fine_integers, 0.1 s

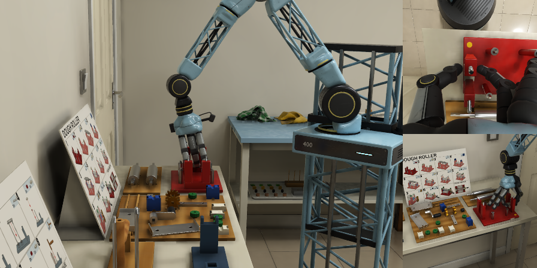R 389 -389 919, -16 19 -97, 77 64 0, 31, tips 0 -29 176, 30 122 159, 0 26 179, -30 122 160. Base. Camera 1805 712 1404, -78 -59 -21, -61 79 2
38932,-38856,91883,-12320,-26413,-1571,3145,0,-2880,17584,3034,12222,15920,0,2595,17851,-3034,12154,15973,0,0,0

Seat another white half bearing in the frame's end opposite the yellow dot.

38933,-38859,91882,-12319,-26413,-1567,3175,0,-2887,17575,3034,12445,15732,0,2553,17843,-3034,12469,15747,-6,0,1
